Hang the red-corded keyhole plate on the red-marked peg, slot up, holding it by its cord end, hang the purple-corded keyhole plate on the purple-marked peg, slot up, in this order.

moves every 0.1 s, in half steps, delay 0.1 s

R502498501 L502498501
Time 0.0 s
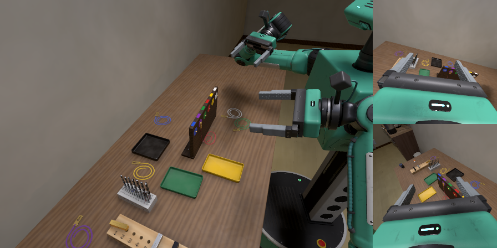C541 R553582441426542447442499581110e583620539 L540573345412523542541489591110e588631262

B500504497
B501513488
B503525476
B504537464
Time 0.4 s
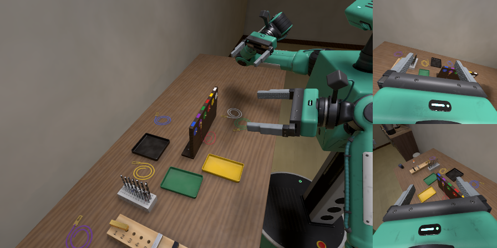C541 R553582441425542449443499582110e585619538 L538572346413523544543490590110e586631261

B506548454
L502500494 B507557446
B508562441
B509565438
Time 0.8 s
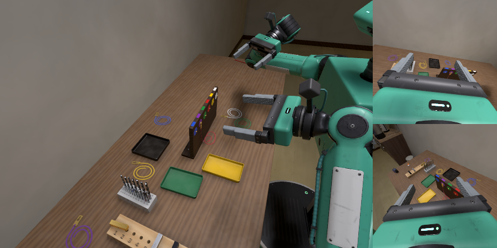C541 R553582435419542460455499590110e597620528 L525573342420523556555489583110e563631254

B509565437
R502500501 B509562440
B508557445
B506550452
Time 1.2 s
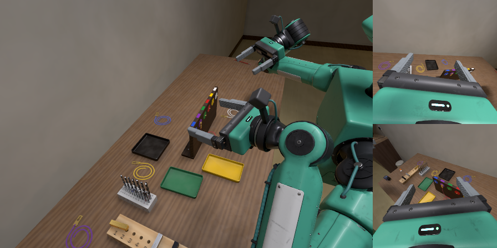C541 R552582427413543475472499596110e612620512 L508573342431523569569489572110e529631248

B504541461
B503529472
B502516485
B500508493
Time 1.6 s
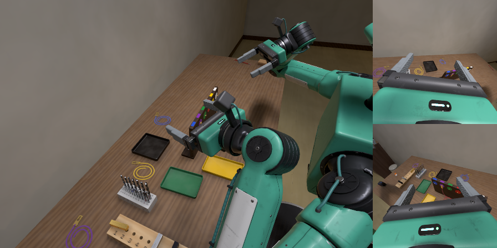C541 R551582423411543484482499598110e621620500 L498573343439523576576489564110e507630248

B496511489
B491521478
B487534466
R499496487 B485545457
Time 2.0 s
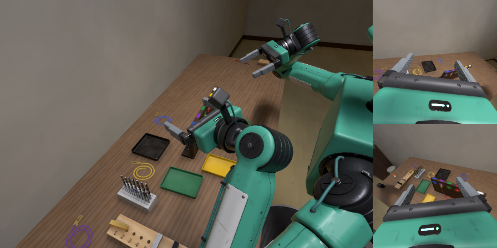C541 R554583422410542488487499599110e625619495 L497572344442523578579490561110e502631247

B483554449
B481559442
B480562439
B479562439
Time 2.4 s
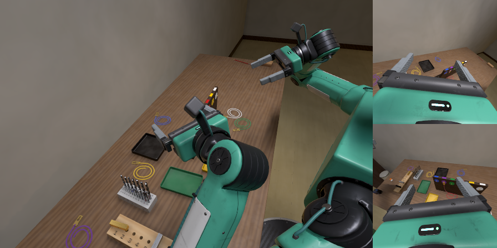C541 R560582409410543503502499600110e640619473 L491573341455523586587489548110e483631246

B480561440
B481557444
B484550451
B486541460
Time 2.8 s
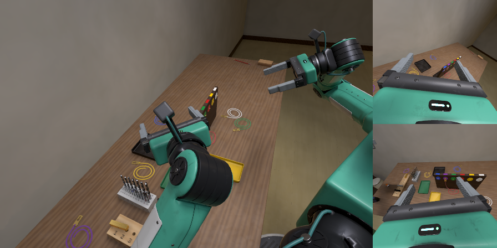C541 R564582396411543518519499598110e655620445 L485573340470523593594489533110e460631248

B490530471
B494517483
hold
hold
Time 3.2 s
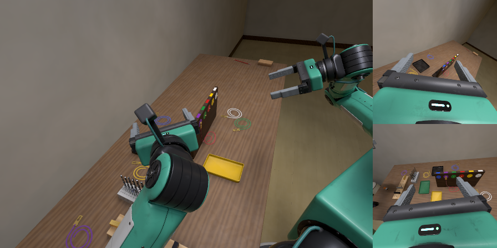C541 R565582390413543524526499596110e661620429 L482573340477523595596489526110e449630251

hold
hold
hold
hold
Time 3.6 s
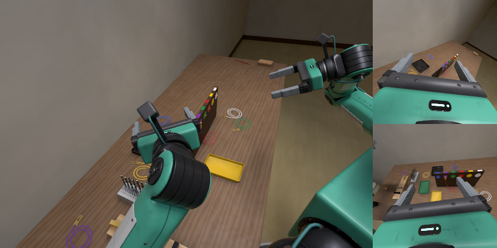C541 R566582390413542524526499596110e661619429 L483573341477523595596489526110e449631251

hold
hold
R481500513500502497460
R453500530499502494460
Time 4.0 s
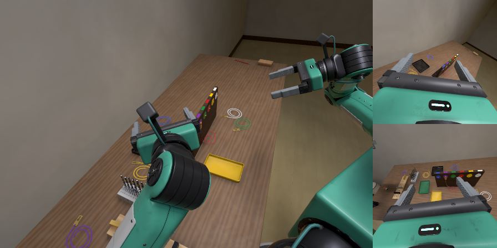C541 R565582390413543524526499596110e660619429 L483573341477523595596489526110e449631251

R426504547499504492460
R413512558497506490460
R414540556497506488472
R426572550495508486500
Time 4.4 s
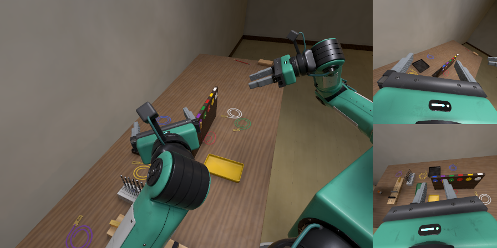C541 R549585401417549526529499596036e651619429 L483573341477523595596489526110e449631251

R446600537495508486500
R463616527493508485500
R477622518493508485500
R485624514496508485500
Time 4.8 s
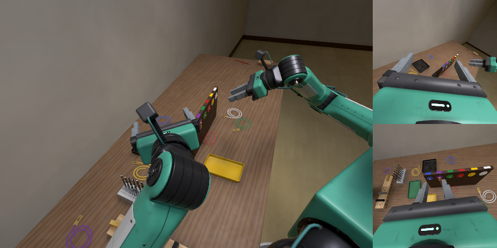C541 R538606409424559528534500594036e646627427 L483573341477523595596489526110e449631251

R486626512496508485500
R486624512495508486500
R482610511494506488500
R478594514494504491500
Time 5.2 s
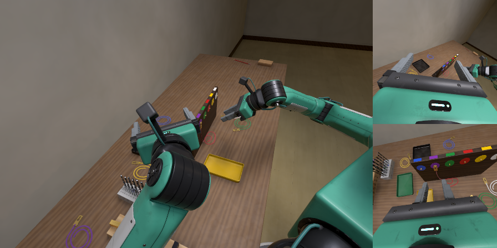C541 R534633412433568530540499592036e647639424 L483573340477523595596489526110e449631251

R467578518496504492500
R458568521
R456550520500502497500
R465534517
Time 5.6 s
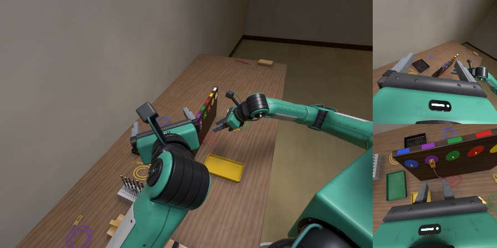C541 R526650416437572529542500591036e644646421 L483573340477523595596489526110e449631251

R481514509
hold
hold
hold
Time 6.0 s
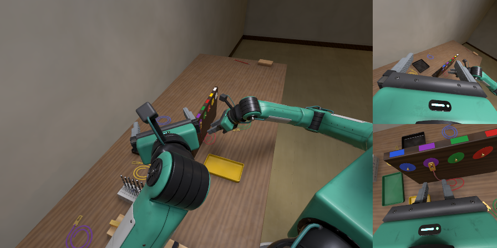C541 R522653418437572529542499591036e641648420 L483573340477523595596489526110e449631251

hold
hold
hold
R504496498
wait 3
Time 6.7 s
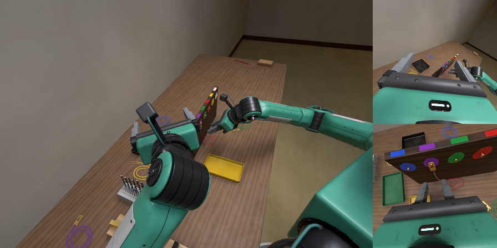C541 R522653418437572529542499591036e641648420 L483573340477523595596489526110e449631251

R487508508500500500492
R469516515
R464518516
R471512513
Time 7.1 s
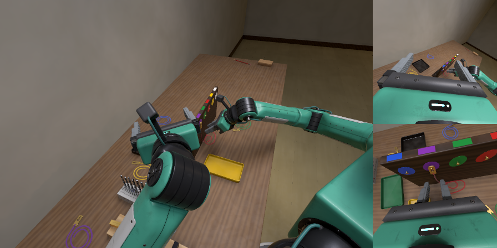C541 R518655420437572529542500591028e638648419 L483573340477523595596489526110e449631251

R479506512
R486500509
R492498504
hold
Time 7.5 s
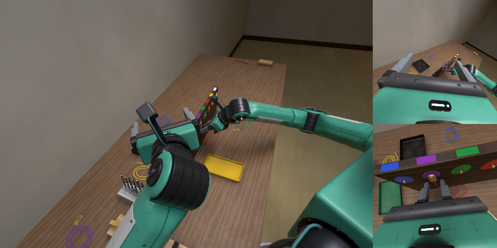C541 R513656422437572529542499591028e634649418 L483573340477523595596489526110e449631251

hold
R503498500499500502472
R503498500
hold
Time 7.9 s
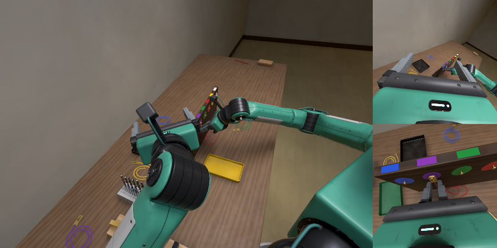C541 R513656422437572529542500591015e634649418 L483573340477523595596489526110e449631251

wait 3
R503490500
R503482500
R503480500
R503486500502500501500
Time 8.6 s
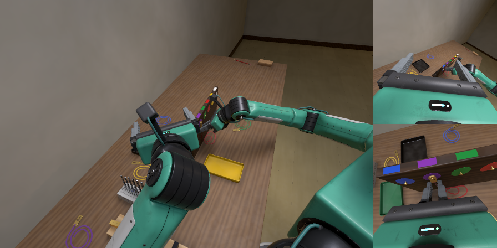C541 R513655422437572529542500591015e634648419 L483573340477523595596489526110e449631251

R504492498
hold
R507498498
R508498496
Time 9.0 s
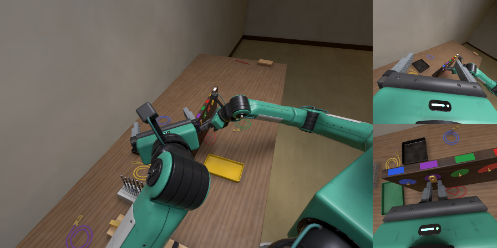C541 R513653422437572529542500591015e633647419 L483573340477523595596489526110e449631251

R507498498
hold
hold
R512498497
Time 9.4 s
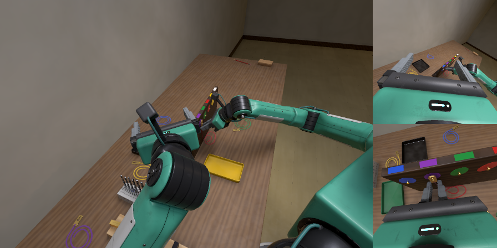C541 R514653422437572529542500591015e634647419 L483573340477523595596489526110e449631251

R522498496
R531498508
R536498526
R536498549
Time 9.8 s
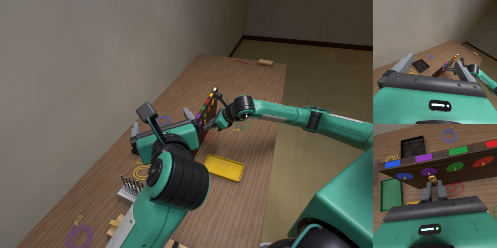C541 R518653423437572529542500591015e638648419 L483573340477523595596489526110e449631251

R538498567
R537498574
R535498575
R529498563
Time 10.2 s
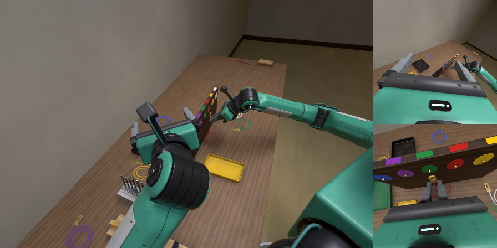C541 R526653437437572529542500591015e647646421 L483573341477523595596489526110e449631251

R520498551
R507498537
R498498530
R497498518
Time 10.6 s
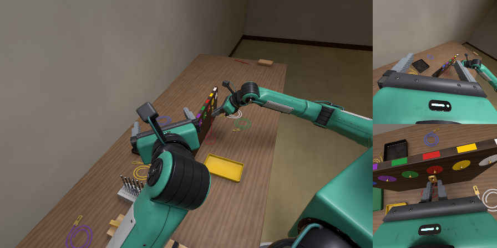C541 R529653447437572529542500591015e651644422 L483573341477523595596489526110e449631251

hold
hold
hold
hold
R494498501
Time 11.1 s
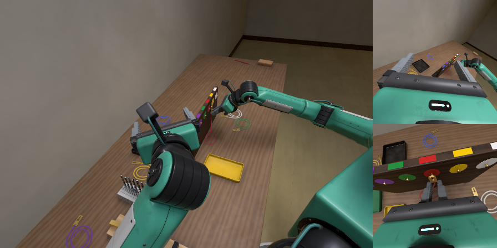C541 R528653448437572529542500591015e650644422 L483573340477523595596489526110e449631251

R489498502
R488498503
R490498503
R496502502
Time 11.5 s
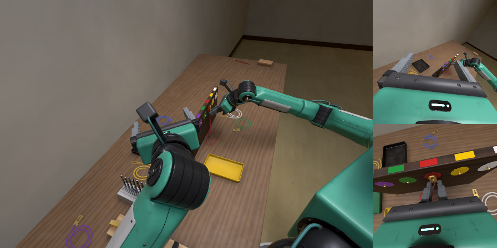C541 R526653449437572529542500591015e648644422 L483573341477523595596489526110e449631251

R500506500
R502510501
R502510501
R503510500
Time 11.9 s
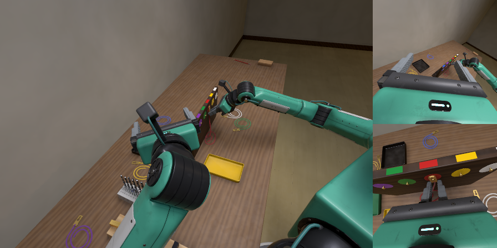C541 R525654450437572529542500591015e647644422 L483573340477523595596489526110e449631251

R503508500
R501504498
hold
hold
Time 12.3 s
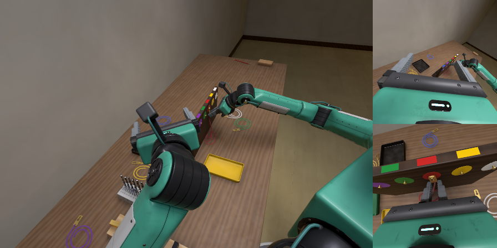C541 R525656450437571529542500591015e648645421 L483573340477523595596489526110e449631251

R503500500500500500517
hold
hold
hold
